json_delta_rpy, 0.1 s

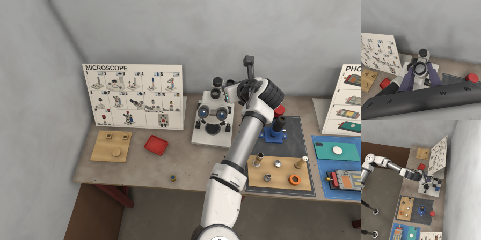R 870 140 305, 73 13 -67, 17 -98 0, 33. Base. Camera 391 339 924, 53 -1 -85, -16 -98 -8

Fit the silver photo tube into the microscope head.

{"arm": {"position": {"x": 6.9, "y": 10.8, "z": -1.2}, "rotation": {"roll": 0.4, "pitch": 0.0, "yaw": -0.3}, "grip": 0.00}}
